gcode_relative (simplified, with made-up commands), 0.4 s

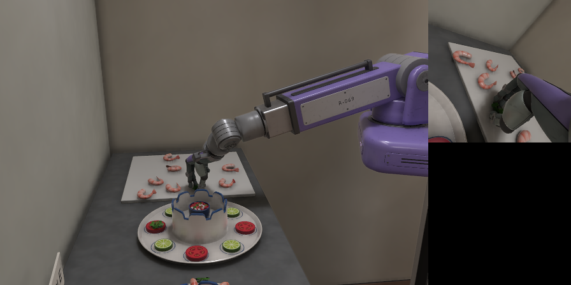R 617 179 28, 7 -5 -100, 81 -59 9, 20, tips 15 27 122, 23 64 123, 6 60 123, -9 31 76, -18 32 68. Base. Camera 244 1231 532, 27 -91 -31, -96 -28 -1

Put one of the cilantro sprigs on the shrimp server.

G91 G1 X0.0 Y0.0 Z0.0 A0.0 B0.0 C0.0 S15.9
M100 (thumb) 0.3 1.9 -0.3
M100 (index) 1.0 -2.1 0.0
M100 (middle) 0.3 -1.2 0.4
M100 (ring) 0.1 1.3 4.1
M100 (little) -0.4 0.6 1.8
